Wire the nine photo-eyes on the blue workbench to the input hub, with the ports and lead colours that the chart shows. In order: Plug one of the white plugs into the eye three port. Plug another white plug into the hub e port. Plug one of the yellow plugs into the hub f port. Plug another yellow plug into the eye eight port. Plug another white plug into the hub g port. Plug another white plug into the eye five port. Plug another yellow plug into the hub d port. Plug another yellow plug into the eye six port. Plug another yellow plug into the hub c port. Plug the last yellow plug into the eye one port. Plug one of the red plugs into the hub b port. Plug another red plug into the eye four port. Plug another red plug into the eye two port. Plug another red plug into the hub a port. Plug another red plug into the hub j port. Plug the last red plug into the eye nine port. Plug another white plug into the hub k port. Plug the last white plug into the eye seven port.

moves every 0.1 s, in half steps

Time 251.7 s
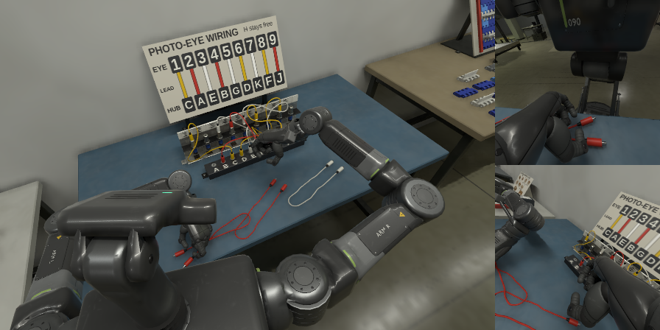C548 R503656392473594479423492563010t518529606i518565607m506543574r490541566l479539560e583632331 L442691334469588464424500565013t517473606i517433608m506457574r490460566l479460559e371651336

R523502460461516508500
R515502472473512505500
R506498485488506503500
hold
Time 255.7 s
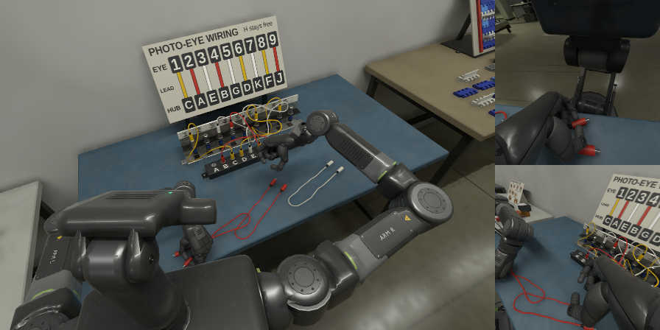C548 R505657387468588466428500569010t518529606i518565607m506543574r490541566l479539560e585631327 L441698329460587473425485564002t519466606i519443607m506456572r490460564l479461558e371652336

Lt501484491i503515490m500500497r500500497l501500497
Lt501482489i504517488m500500497r500500497l501499497
Lm500500497
Lm500500497r500500497l500500498
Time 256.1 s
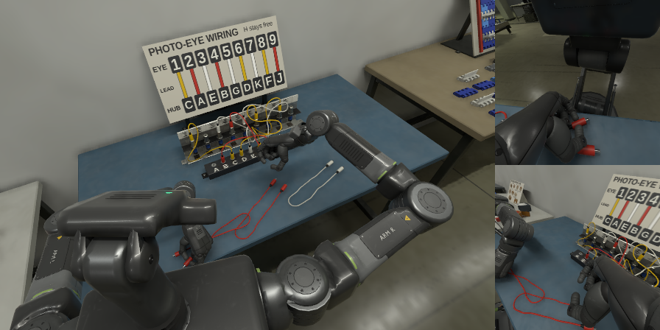C548 R505657387468588466428500569010t518529606i518565607m506543574r490541566l479539560e585631327 L440698329460587473425485564002t519466606i518443607m506456569r490460561l479460555e371652336

Lm500500497l500500498
L498498498m500500497r500499497l500500498
L500492496
L503482494m500500497r500499498l500499498
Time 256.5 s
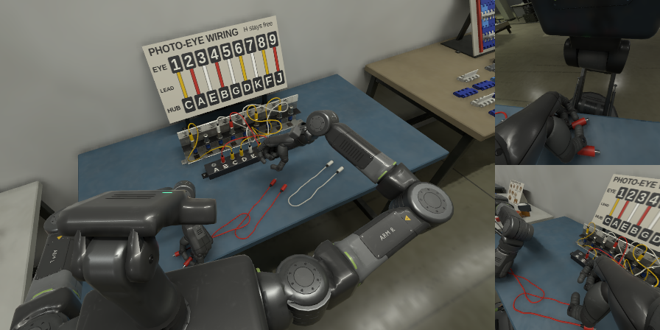C548 R505657387468588466428500569010t518529606i518565607m506543574r490541566l479539560e585631327 L441697329460587473425485564002t519466606i518443607m507456566r490459558l479460553e371652336

L505468493t501486491i503514491r500499498
L507456491t500491494i502510494m500500497l500499498
L509454489t500493496i502507496m500499498l500499499
L509458489r499499499
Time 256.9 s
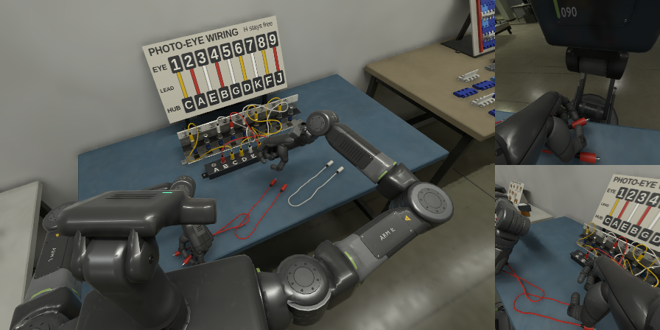C548 R505657387468588466428500569010t518529606i518565607m506543574r490541566l479539560e585631327 L442689327460587473425485564002t519466606i519442608m507456562r490458556l478459551e371649337

L505470493m500499500
hold
hold
hold
L500492514506496499500e500484504
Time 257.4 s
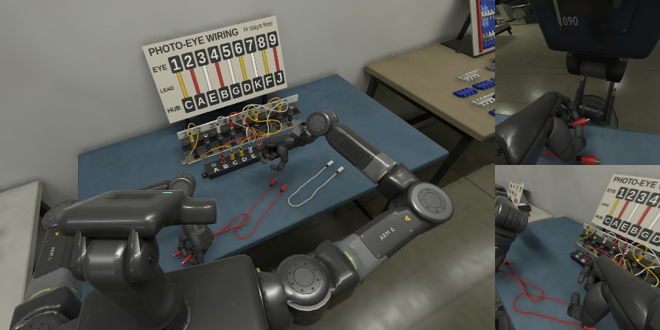C548 R505657387468588466428500569010t518529606i518565607m506543574r490541566l479539560e585631327 L443687327460587473425485564002t519466606i520442608m507455562r490458556l478458551e372647338

L502484536516492498500
L504474569531484495500
L505466595543478493500
L507458616551474492500
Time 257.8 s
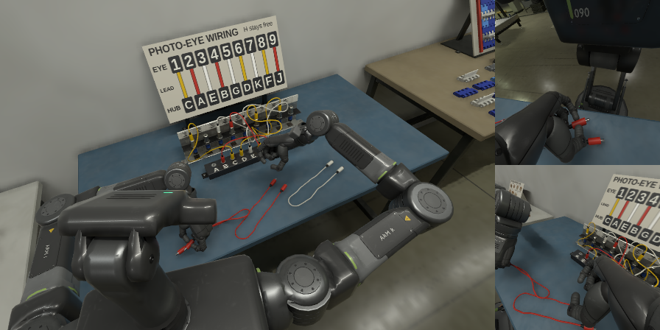C548 R505657387468588466428500569010t518529606i518565607m506543574r490541566l479539560e585631327 L444683340464592485418477553002t519466606i520442608m507455562r490458556l478458551e371641338

L508456624557474492500t501491495i501509494r500499500e496446504
L510456626557472492500t501489494i501511493e498450502
L510456626557472490500t501487492i501513491e500458502
L510456626557472490500t502485491i502515490e504466502
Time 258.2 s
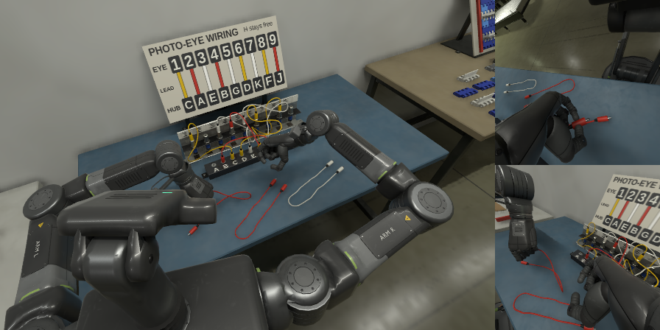C548 R505657387468588466428500569010t518529606i518565607m506543574r490541566l479539560e585631327 L447675366470594514409467526002t519466606i520442608m507455562r490457556l478458551e370632339

L512460626559474491500t502483490i502516489e506472503
L512458626559474491500t502482489i502517488
L512460626559474491500t502480488i503520488
L512462624557472492500
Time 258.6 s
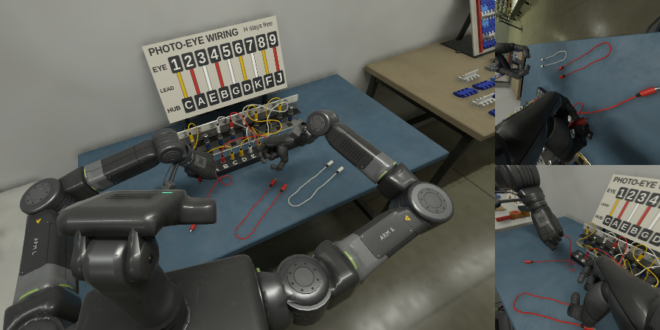C548 R505657387468588466428500569010t518529606i518565607m506543574r490541566l479539560e585631327 L449666392470585544405468495002t519466606i518443608m507455562r490457556l478458551e372627340

L512462626557472492500
L514460626559472491500
L514462626559474491500
L510472620555476492500e549516516
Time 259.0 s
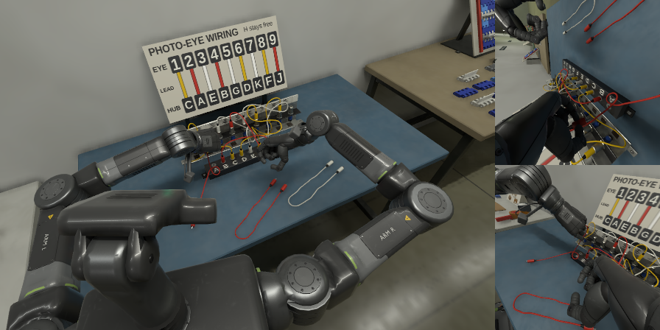C548 R505657387468588466428500569010t518529606i518565607m506543574r490541566l479539560e585631327 L452658419463565566407481467002t519466607i519443609m507455562r490457556l478458551e379628343

L503482615553476494500e551524514
L488500601547480493500
L476518584537484494500i504519486
L469532563527490497500
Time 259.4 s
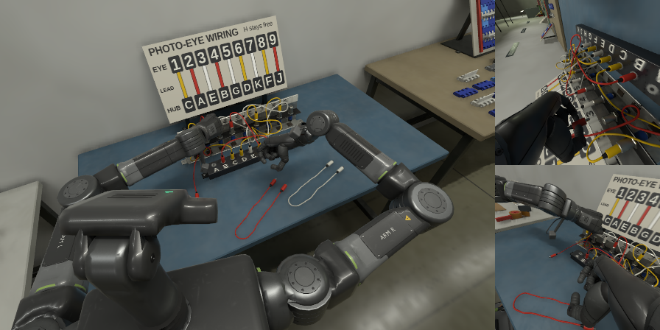C548 R505657387468588466428500569010t518529606i518565607m506543574r490541566l479539560e585631327 L450657440455546577413498451002t519466607i519443609m507455562r490457556l478458551e388633345

L471534545518494498500
L479528528510496499500
L488516515t502481488i504517487
L496508504t502485492i503514491r500499499
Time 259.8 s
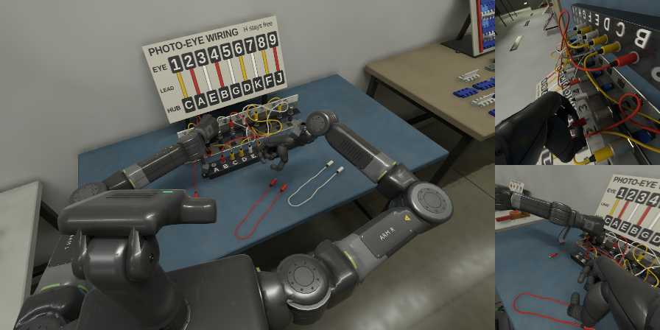C548 R505657387468588466428500569010t518529606i518565607m506543574r490541566l479539560e585631327 L446662448453540579415503447002t519466607i518443609m507455562r490457556l478458551e390639345

Lt501490495i502510494m500499499l500499499
Li502509494l500499500
hold
Lm500500501
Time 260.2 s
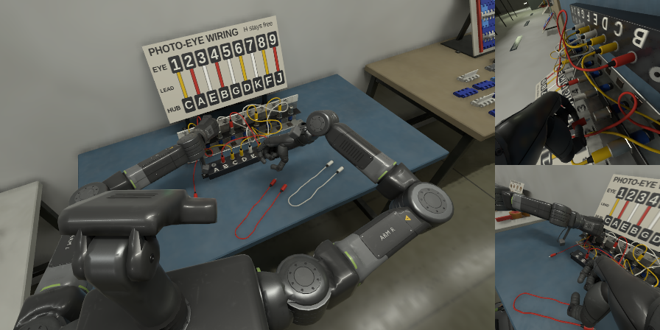C548 R505657387468588466428500569010t518529606i518565607m506543574r490541566l479539560e585631327 L446663448453539579415503448002t519466607i519443609m507454562r490456555l478457550e390639345

hold
L498496498
hold
hold
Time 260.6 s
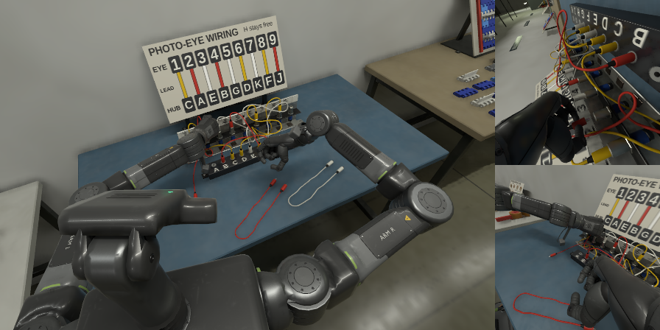C548 R505657387468588466428500569010t518529606i518565607m506543574r490541566l479539560e585631327 L446662448453539579415503448002t519466607i519443609m506454563r490456555l478457550e390639345

L500500500505500507500
L500504500509500511500
L500508500509500511500
L498506500
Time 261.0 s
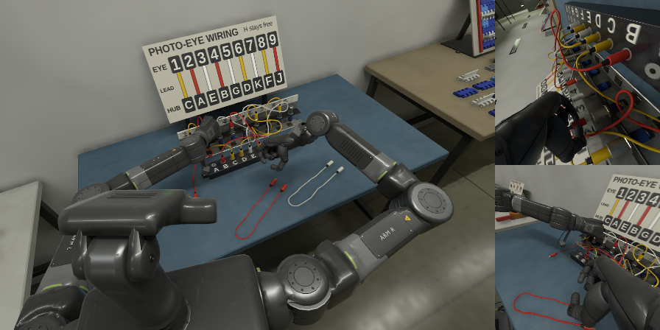C548 R505657387468588466428500569010t518529606i518565607m506543574r490541566l479539560e585631327 L446663448451533580415500448002t519466607i519443609m506454563r490456555l478457550e391641345

L498506498
L498506498500500498500
L498508496502500496500
L496508498503500494500
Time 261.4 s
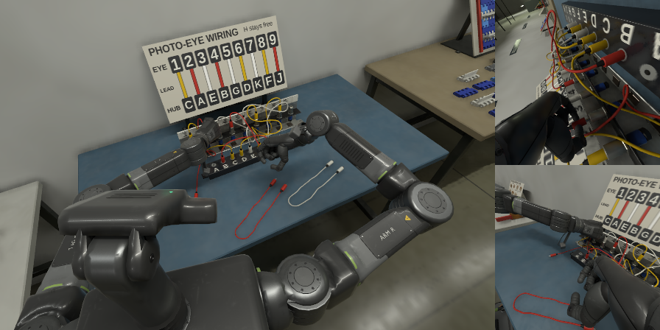C548 R505657387468588466428500569010t518529606i518565607m506543574r490541566l479539560e585631327 L446665448451533581415501448002t518466607i519443609m506454563r490456555l478457550e391642345

L496508498
L496510500502500496500t502488494i502511493r500500501l501501500
L498508498502500496500t503486493i503513491
Lt503484491i502515489
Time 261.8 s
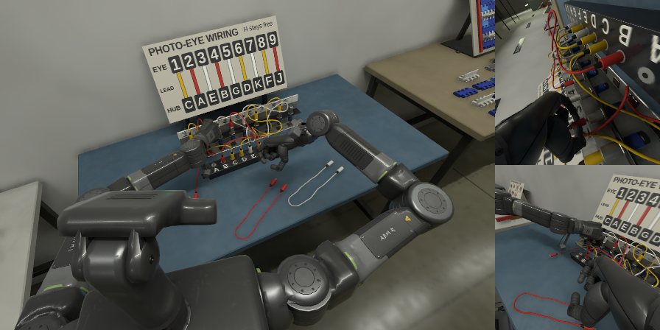C548 R505657387468588466428500569010t518529606i518565607m506543574r490541566l479539560e585631327 L446666448452532582415504448002t518466606i520443609m506454563r490456556l478458550e390644344

Lt504482490i503517488
L498504500t504480488i504518487
Li504519486
hold
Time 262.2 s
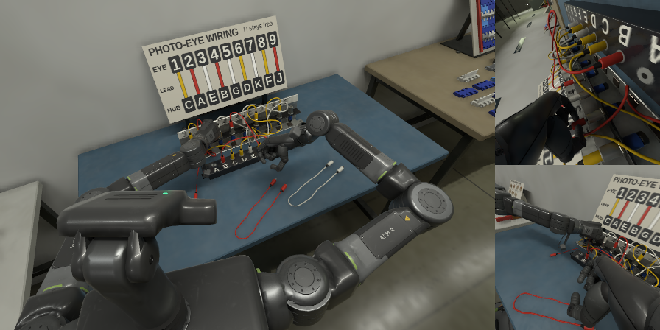C548 R505657387468588466428500569010t518529606i518565607m506543574r490541566l479539560e585631327 L446666448452533582415505448002t518466606i519443608m507454563r490456556l478458550e390644344

L500506498
L502510498502500496500
L502516498503500494500
L500520498503500492500
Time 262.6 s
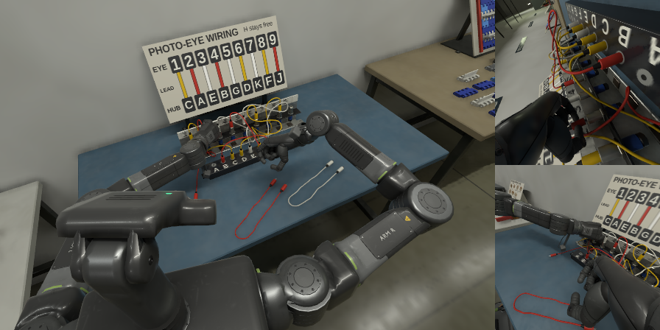C548 R505657387468588466428500569010t518529606i518565607m506543574r490541566l479539560e585631327 L446666448453532582415507448002t518466606i518443608m507454563r490456556l478458550e390645344

L500524500503500494500
L500528500
L500526500
hold
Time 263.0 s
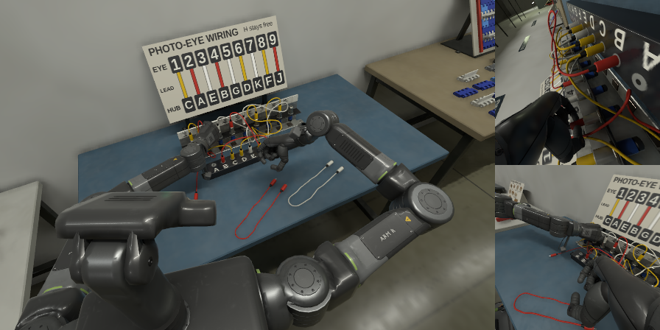C548 R505657386468588466428500569010t518529606i518565607m506543574r490541566l479539560e585631327 L446668448453532583415510448002t516466606i518443608m507454563r490456556l478458550e390648343

L500518500
hold
hold
Rt499498500i499502500 L502506498493500507500t503489495i502511494e506480505
L504496498488500515500t501500500i500501500
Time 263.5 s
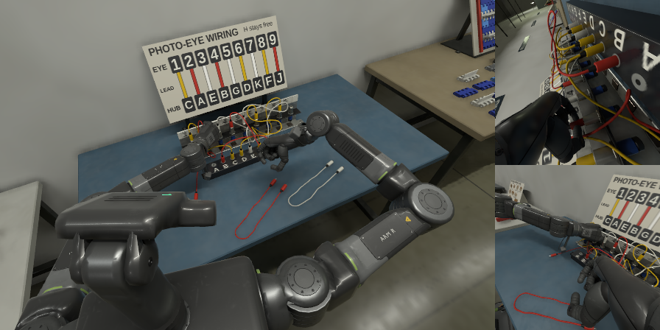C548 R505657386468588466428500569010t518529606i518565607m506543574r490541566l479539560e585631327 L446668448453532582415508448002t516466606i518443609m507454563r490456556l478458550e390646344

L504492498490500515500t500501500i500499500
Lt500502500i500498500
Lt500502499i500497500
L500494496t500503500i500497500
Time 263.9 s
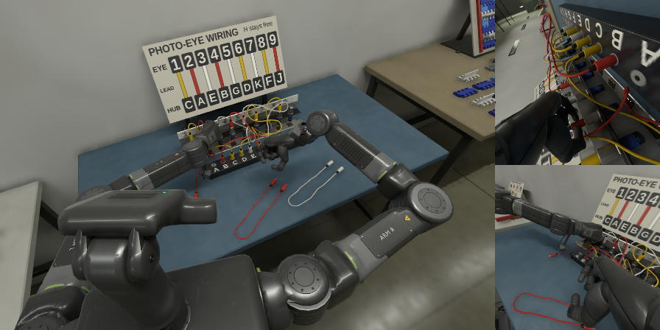C548 R505657387468588466428500569012t517528606i517567608m506543574r490541566l479539560e585631327 L447668448451533581415500448005t516468607i518442609m507454563r490456556l478458550e392642345

L505494491t500505500i499494500m500501504r500502503l501502502
L510490481i499495499m500501506r500501503l500502505
L520482462496498498500t501501500r500502506l500501504
R496498498500498500500 L531468443493496495500t501498500i500499499m500500506l500501506
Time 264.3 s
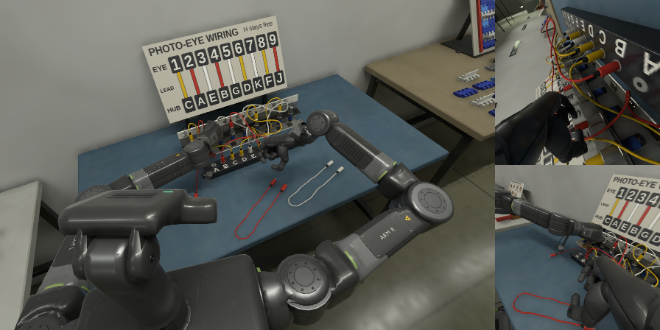C548 R505657387468588466428500569012t517528606i517567608m506543574r490541566l479539560e585631327 L448667446451533581415500448012t516473606i518436608m507455567r490458559l478460554e391642345

R482504498500494500500 L541452424485494490500m500501505r500500504
R462512502500488500500 L540444412478492485500m500501505r500500502l501501504
R429526506500478500500 L512446409470488478500r500500502e486464500
R400536509500468500500 L474460408465484474500e460472493
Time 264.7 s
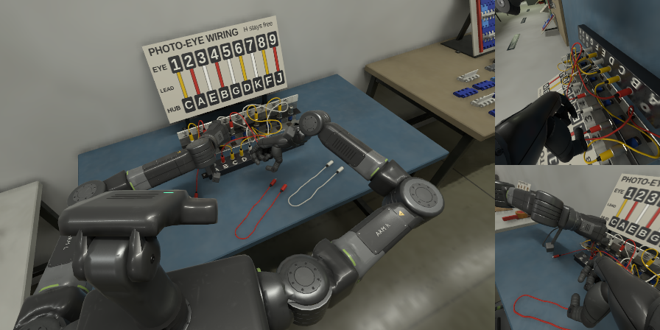C548 R501658387469588464424500565013t517528606i517567608m506543574r490541566l479539560e581632333 L456658431451545574417501444010t517471606i518435608m507457573r490459564l479461559e389637345

R380544510500462498500 L429474413459480469500r500501501e431484484
R372546511500460498500 L401488414456480465500r500501501e410498474
R372544511500460500500 L385494416456478461500
R374544510500458500500 L383496414456478461500
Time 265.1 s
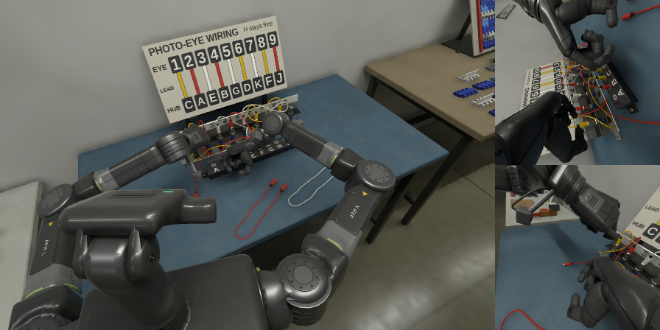C548 R475668390482588456408501540013t517528606i517567608m506543574r490541566l479539560e563637352 L439655411457576549426502433009t517470606i518435608m507457574r490460565l479461559e372636340

R374546510502458500500e371522572 L383496414456478459500r500500501
R374546510502460500500e360518562 L383496416459480457500
R382548509502462500500e360518548 L381500416461480455500
R395550506500464500500e361524532 L379500416461478453500
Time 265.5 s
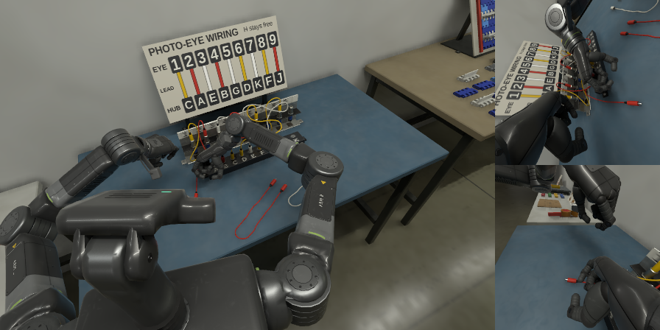C548 R451678393495588453401500512013t517528606i517567608m506543574r490541566l479539560e537641365 L417655394477595521436502423009t517470606i518435608m507457574r490460566l479461560e352640327

R427554506502472500500e389524517 L379500416463478453500
R457552503502480502500e425522505 L381500416465480452500
R486546500502486502500 L381502414467480452500
R498528498 L383504414469480450500
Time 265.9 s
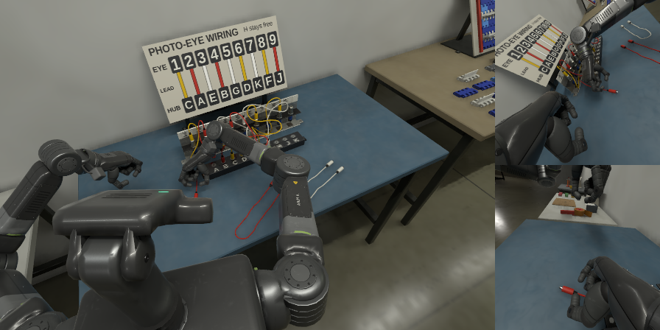C548 R440688394502588453400500496013t517528606i517567608m506543574r490541566l479539560e520645367 L395656377507600497447501415009t517470606i518435608m507457574r490460566l479461560e334644305

R502514498500496500500 L385502416471480450500
L392504423473482453500
L416502440480486463500
L444500459487490474500
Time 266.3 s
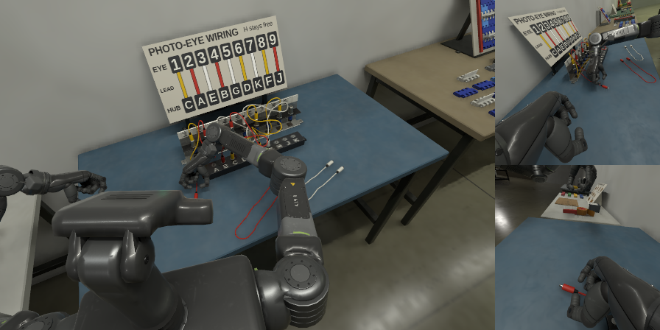C548 R440690393503588453400500494013t517528606i517567608m506543574r490541566l479539560e519646367 L375657362538591483458501409009t517470606i518435608m507457574r490460566l479461560e325644280

L474498481
L493498493496498496500
hold
L502498498
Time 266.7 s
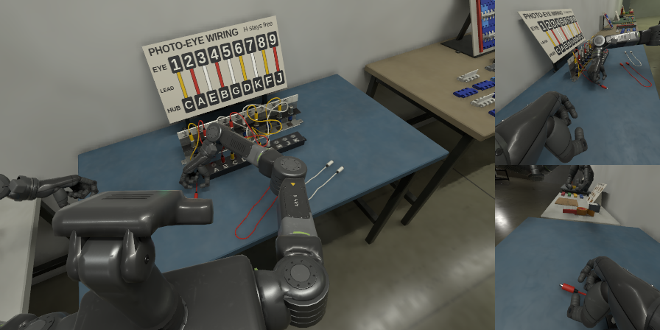C548 R441690394503588453400500494013t517528606i517567608m506543574r490541566l479539560e519646367 L372657359543588481460500408009t517470606i518435608m507457574r490460566l479461560e324644276

hold
hold
hold
R506498499 L506498499
hold
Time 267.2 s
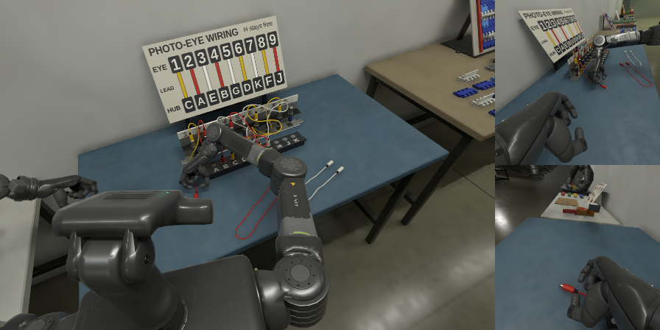C548 R441690394503588453400500494013t517528606i517567608m506543574r490541566l479539560e519646367 L372657359543588481460500408009t517470606i518435608m507457574r490460566l479461560e324644276

hold
hold
hold
R499502494
R497508488502498500500
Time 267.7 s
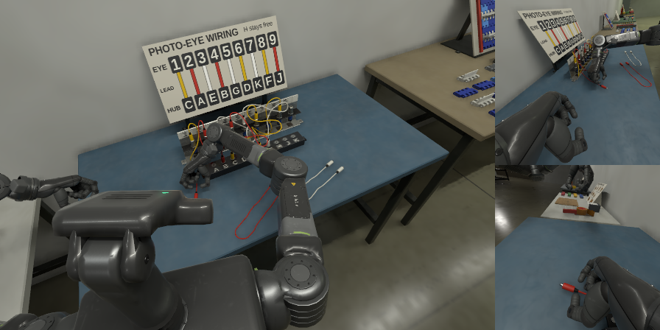C548 R441691393503588453400500494013t517528606i517567608m506543574r490541566l479539560e519646367 L372657359543588481460500408009t517470606i518435608m507457574r490460566l479461560e324644276

R494518479
R493524475500496500500
R496528479
R499528488
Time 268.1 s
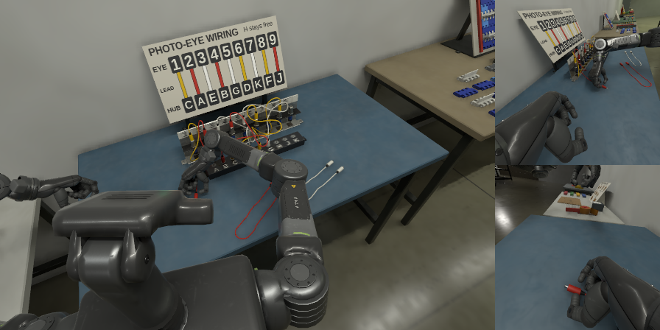C548 R439695390504588453400500492013t517528606i517567608m506543574r490541566l479539560e519649366 L372657359543588481460500408009t517470606i518435608m507457574r490460566l479461560e324644276

R500520496
R500514498
hold
hold
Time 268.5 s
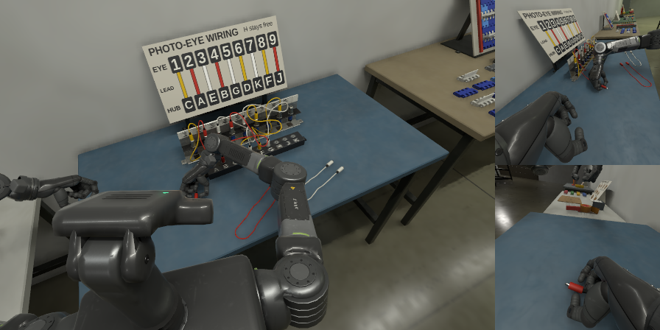C548 R439698389504588453400500492013t517528606i517567607m506543574r490541566l479539560e519651366 L372657359543588481460500408009t517470606i518435608m507457574r490460566l479461560e325644276

hold
Rt500505500i500495500
hold
hold
Ri501495500
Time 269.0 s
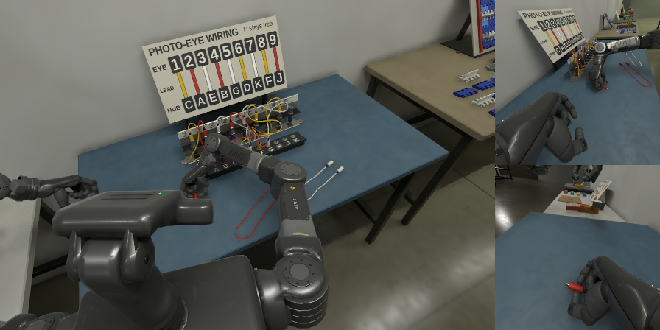C548 R439698389504588453400500492006t518532606i518563608m506543574r490541566l479539560e519651366 L372657359543588481460500408009t517470606i518435608m507457574r490460566l479461560e324644276

Ri501495500
Rt500501500
Ri499500500
Rt501506497i501494496m500500499r500500499l500501499
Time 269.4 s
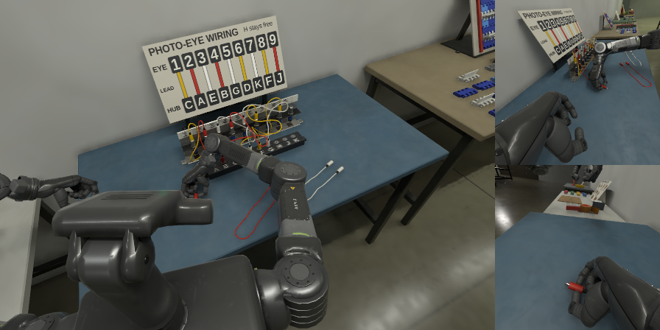C548 R439698389504588453400500492004t518533606i518559608m506543574r490541566l479539560e519651366 L372657359543588481460500408009t517470606i518435608m507457574r490460566l479461560e324644276

Rt501513493i502487492m500500497r500500497l501500497
Rt502518489i504482488
Rt502513493i503487493m500500497r500500497l501501497
Rt501510496i502490496m500500497r500500497l501501497
